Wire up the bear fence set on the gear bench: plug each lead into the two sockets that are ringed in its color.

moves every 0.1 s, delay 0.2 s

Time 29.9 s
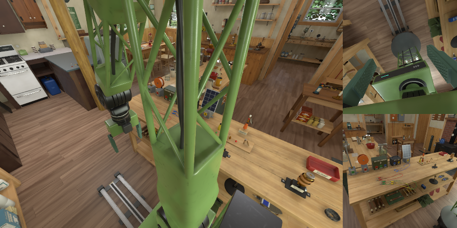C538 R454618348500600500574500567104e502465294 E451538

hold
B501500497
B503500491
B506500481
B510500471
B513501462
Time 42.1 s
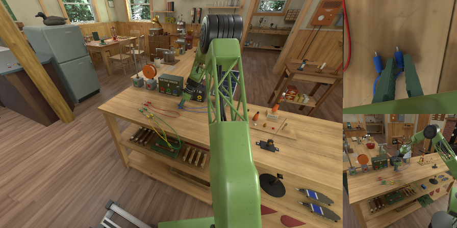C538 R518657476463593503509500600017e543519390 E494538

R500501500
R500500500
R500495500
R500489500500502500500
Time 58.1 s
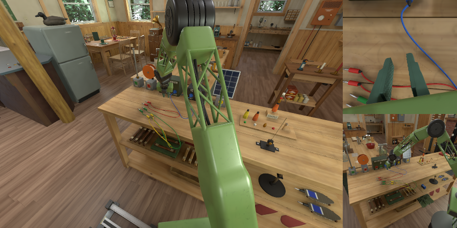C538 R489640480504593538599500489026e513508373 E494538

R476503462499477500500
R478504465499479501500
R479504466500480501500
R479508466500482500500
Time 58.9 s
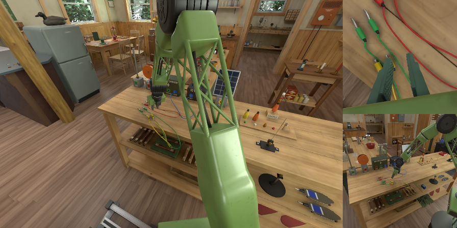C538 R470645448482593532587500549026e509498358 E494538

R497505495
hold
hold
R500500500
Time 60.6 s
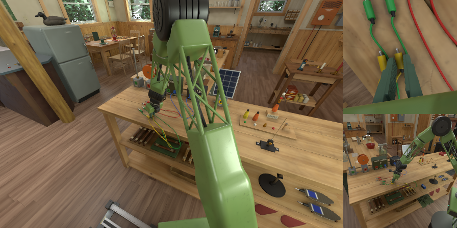C538 R464656444475593528574500567015e505503364 E494538

hold
hold
hold
R500499500
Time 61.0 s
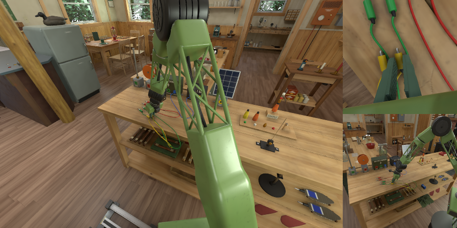C538 R464656444475593528574500567013e505503364 E494538

R500495500
R501488501
R504478502500503500500
R510470504500507500500
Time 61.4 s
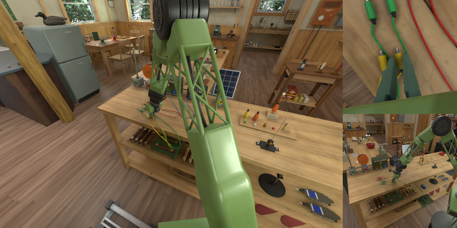C538 R464655444475593528574500567012e506502364 E494538

R524473508500510500500
R538483514500513500500
R549493518500517500500
R555498520500520500500
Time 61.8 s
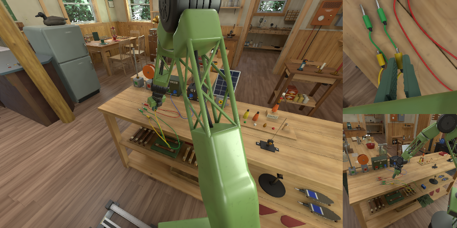C538 R472644447478593531582500558012e510497358 E494538

R556501520500522499500
R553502519500522499500
R550501518500522499500
R550501517500521500500
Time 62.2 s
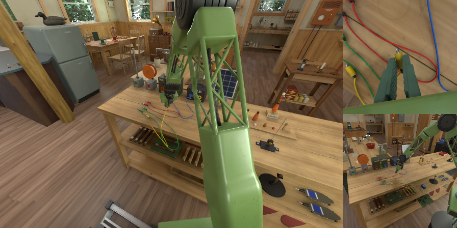C538 R495643455488593535595501531012e520496359 E494538

R551501516500522500500
R555501518500523499500
R557502520500523499500
R558502520500523500500
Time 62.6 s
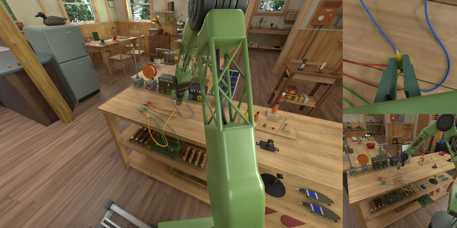C538 R517644462500593537600501499012e528497363 E494538

R556503520500521500500
R550506521500517499500
R541510520500513499500
R527509515500508500500
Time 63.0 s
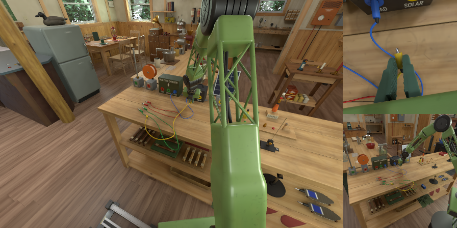C538 R542645471511593535595501468012e538501369 E494538

R515507510501504500500
R506503505
hold
hold
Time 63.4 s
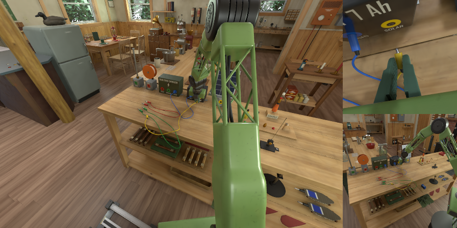C538 R552648476515593534591501458012e544505375 E494538

hold
hold
hold
hold
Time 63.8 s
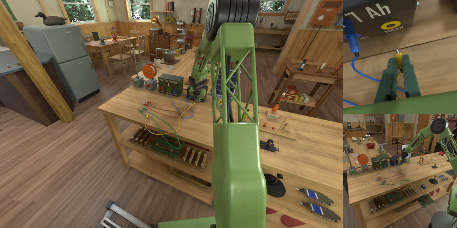C538 R552648477515593534591500458012e544506375 E494538

hold
hold
R502498504
R504496509
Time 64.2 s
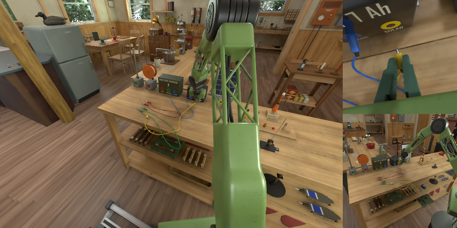C538 R552648477515593534591500458012e544506375 E494538

R506496514499501500500
R507498515
R507499514
R506499511
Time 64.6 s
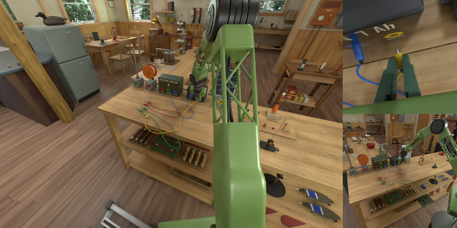C538 R554647481516593533590500457012e545507377 E494538

R504499509
R503500507
R503500508
R504500510
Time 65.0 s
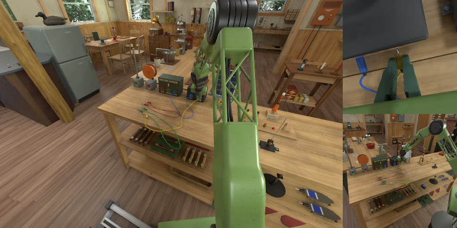C538 R557647485516593533590500457012e546509379 E494538

R505500511
R504501509
R504500509502500499500
hold
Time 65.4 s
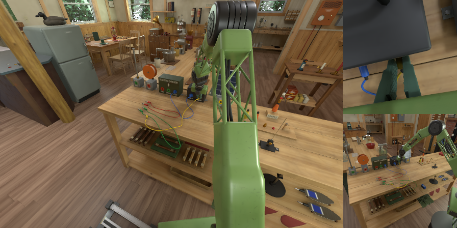C538 R558647487515594532590500457012e547511381 E494538

R503500508
hold
R503500507
R501500504
R499500500
hold
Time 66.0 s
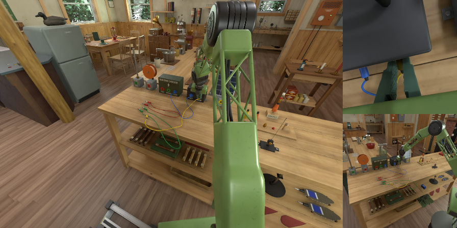C538 R558647488515594531590500457012e547511382 E494538

R500500499
hold
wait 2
R500500500500500500514
hold
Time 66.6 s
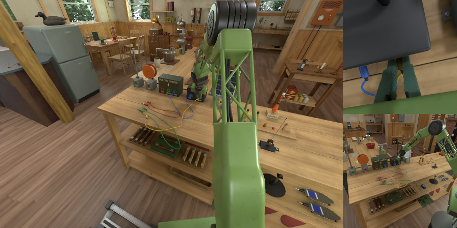C538 R557647487516593533590500457012e547510381 E494538

hold
hold
R500499499
R499492498
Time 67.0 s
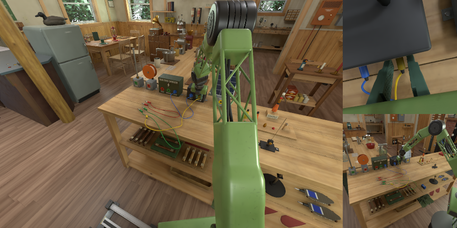C538 R558647488516593533590500457027e547510381 E494538

R496483495500499500500
R488478490500497500500
R478479485500494500500
R463489480500490500500
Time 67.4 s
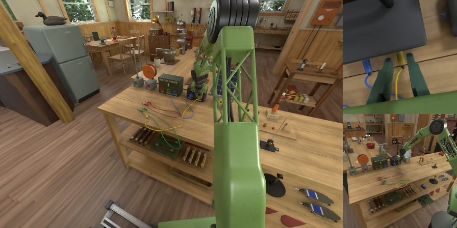C538 R556642486516593534591500458027e546508378 E494538

R450498475500487500500
R442503472500484500500
R440502471499481500500
R440503471499479500500
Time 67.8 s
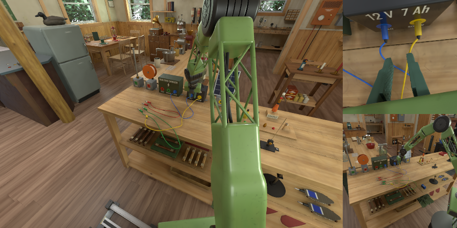C538 R538638477510593536596500474027e540501370 E494538

R439504471500478501500
R439503470500477501500
R440502469500477500500
R439503470499477500500
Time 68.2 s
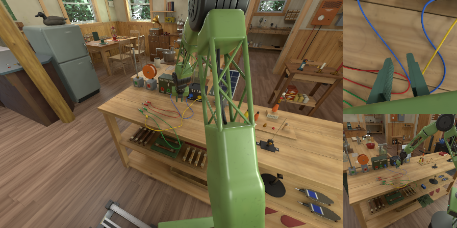C538 R512639464498593537600500505027e529497363 E494538

R439503470499478501500
R439504470500479501500
R440506469500481501500
R444511471499483501500
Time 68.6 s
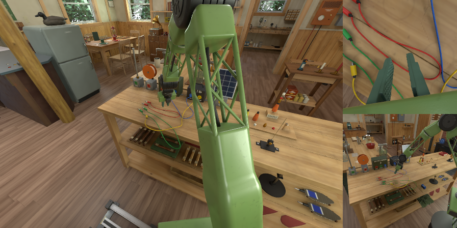C538 R486641451487593535593499537027e518495357 E494538

R450516475499486501500
R464516482500491500500
R478512489500495500500
R491507496
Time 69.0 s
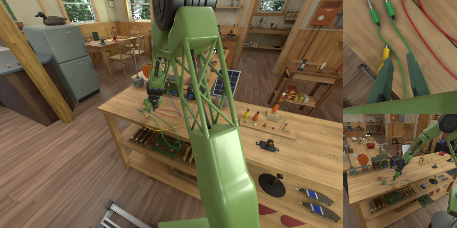C538 R463646439479593530582500558027e507496355 E494538

R497503499
hold
hold
hold
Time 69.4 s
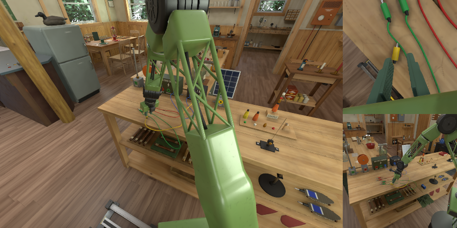C538 R459649437478593530580500560027e503497356 E494538

R500500501 B500499501
R500500503 B499497502
R501500505500501500500 B497496504
R501499506 B496494505
R501499507500501500500 B496492507
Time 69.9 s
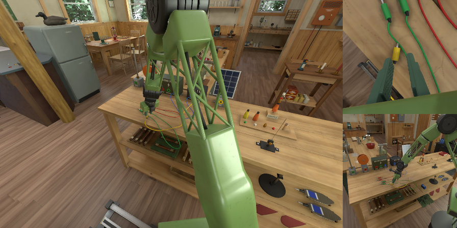C538 R459649438478593530580500560027e503498356 E494538

R502500510500502500500 B495491508
R501500510500502500500 B494490509
R502500512500502500500 B493489510
R503500514500502500500 B492488511
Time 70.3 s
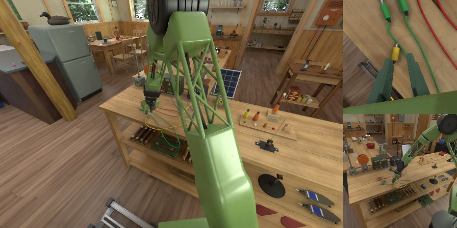C538 R460648441478593530581500558027e503498357 E494538

R503500514500502500500 B492488512
R503501515500503500500 B492487512
R503500515501503500500 B492487512
R503500515500503500500 B491487513
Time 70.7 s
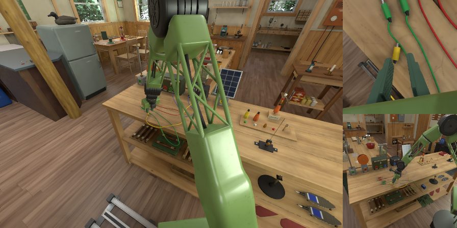C538 R461648447479593530583500556027e503500360 E494538

R503500515500502500500 B491487513
R503500515500502500500 B491487512
R504500514500502500500 B491488511
R503500513500502500500 B492489511
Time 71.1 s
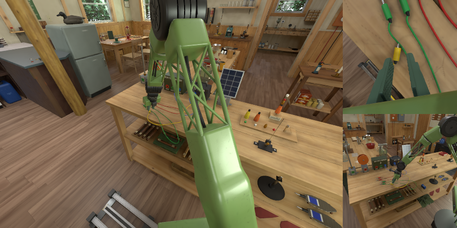C538 R462649453481593531585500552027e504503363 E494538

R504500512501502500500 B493490510
R504500511501502500500 B493491509
R503499510500502500500 B493492508
R502500509 B495493507
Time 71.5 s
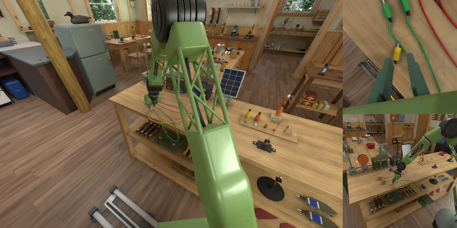C538 R464649459482593532587500550027e505504366 E494538

R502500506500501500500 B496494505
R501501504 B497497503
R500500502 B498498502
hold
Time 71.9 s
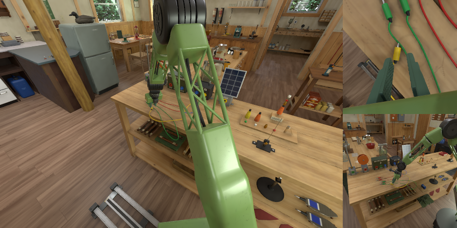C538 R465649463482593532588500548027e505506368 E494538

hold
hold
R500500500
hold
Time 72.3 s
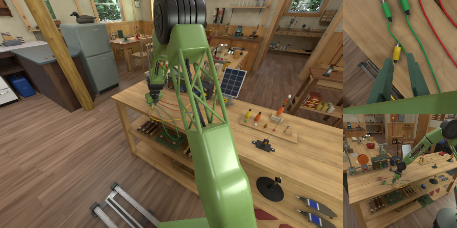C538 R465649463483593533588500548027e505506368 E494538

hold
hold
R498500501500503500493
R496500502500506500500
R494501503499511499500
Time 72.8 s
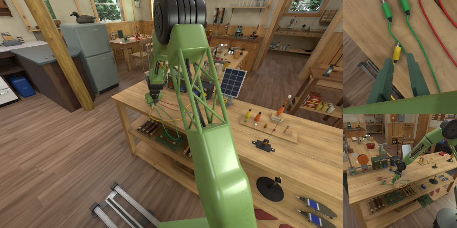C538 R465649463483593533588500547027e505506368 E494538

R494501504498515499500
R495504504498517500500
R499507503498519500500
R500510502498519499500
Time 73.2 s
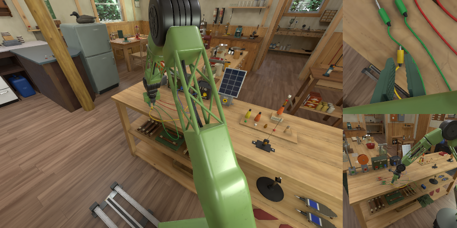C538 R463649465489594533595500531020e502507369 E494538

R500512501499514499500
R500513501499508500500
R501511501499504500500
R501508501500501500496
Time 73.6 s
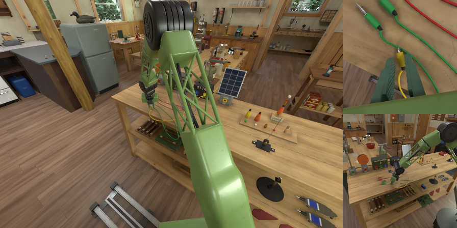C538 R463653466498594533600500508020e498511371 E494538

R500504500
R500501500500500500481
hold
hold
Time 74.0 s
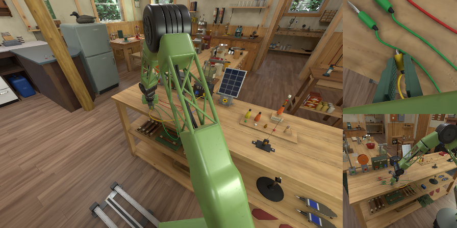C538 R463656466498595533600500506014e497513373 E494538

hold
R500499500
R500494500
R501487499
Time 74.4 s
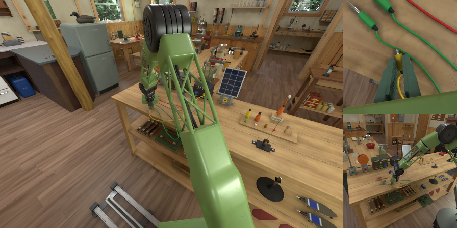C538 R463656466498595532600500506012e497513373 E494538

R506476499500501500500
R514468500500503500500
R530474499500504500500
R545485499501505500500
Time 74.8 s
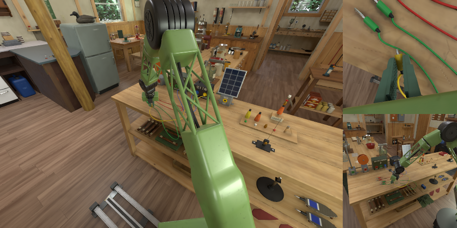C538 R465649466499595533600500505012e498510370 E494538

R556495499501507500500
R560498498501508500500
R561501498500508500500
R561501498500508500500
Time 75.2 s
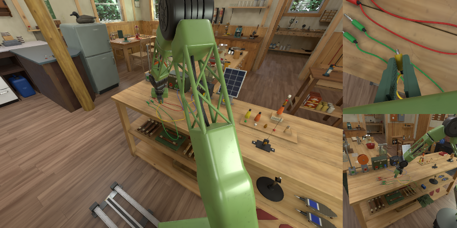C538 R485643465501594534600500496012e509503366 E494538

R562500498500509499500
R562500497501510499500
R562501498501510499500
R562501498501510499500
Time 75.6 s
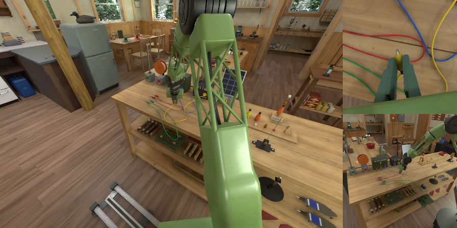C538 R512643464506594534599500483012e523500365 E494538

R562500498501510500500
R561500498501510500500
R562500497500510499500
R562500498500510499500
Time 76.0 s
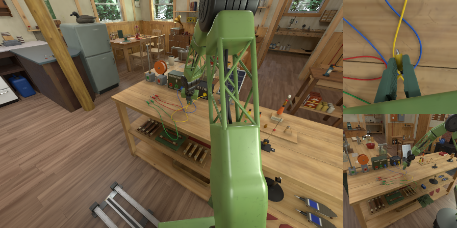C538 R538643463511593534595501468012e536498365 E494538

R562500498501509499500
R561501498501508499500
R561501498500508499500
R561501499500507499500
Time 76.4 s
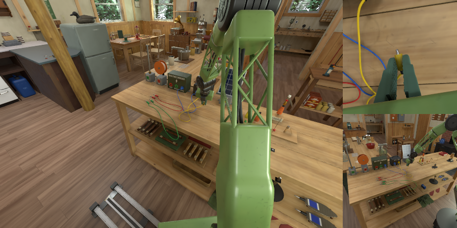C538 R565644462516593533590500456012e549498365 E494538

R557505503501506499500
R550509507501505500500
R535510509500504500500
R521508508
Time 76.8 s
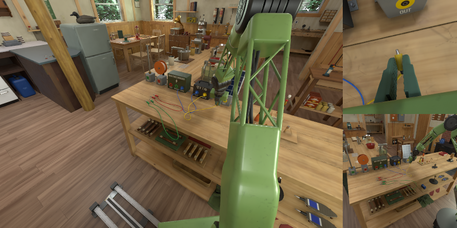C538 R591645462520593532585500447012e563499366 E494538

R508503505
R503501502
hold
hold
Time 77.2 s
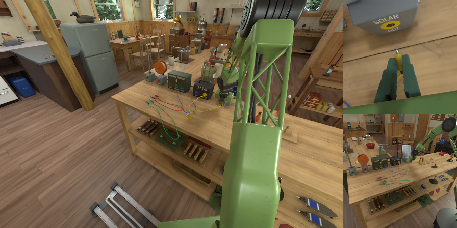C538 R599648465520593531583500445012e569503370 E494538

R502499504501500499500
R505498509
R508498513501500499500
R510498515502500499500
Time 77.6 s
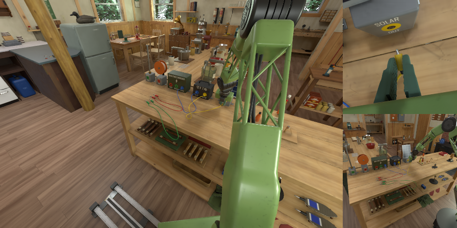C538 R599648466521592532583500445012e569503370 E494538

R508498513
R506500510
R505500508
R505500507
